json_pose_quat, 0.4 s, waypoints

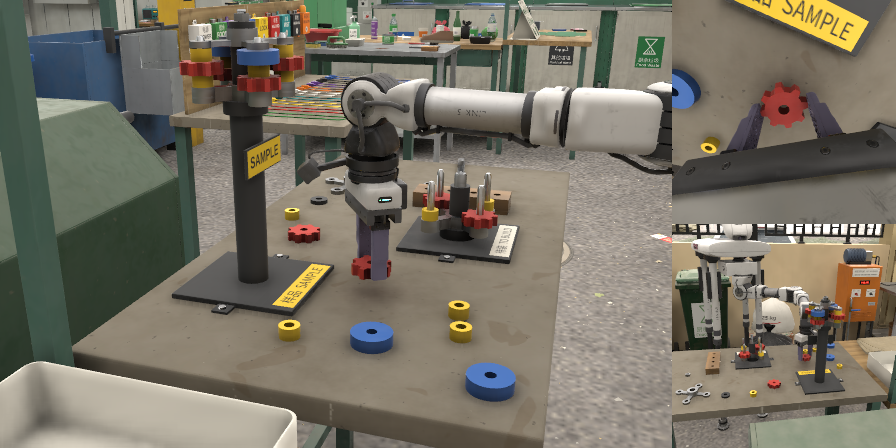R 874 77 896, -1 1 -100, 26 -96 -1, 55. Base. Camera 903 982 1265, 2 -94 -33, -100 -2 0
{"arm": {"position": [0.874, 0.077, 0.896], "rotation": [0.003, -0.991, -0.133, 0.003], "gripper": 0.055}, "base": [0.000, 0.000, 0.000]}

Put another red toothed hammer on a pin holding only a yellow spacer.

{"arm": {"position": [0.837, 0.007, 0.948], "rotation": [0.000, -1.000, -0.023, 0.002], "gripper": 0.044}}
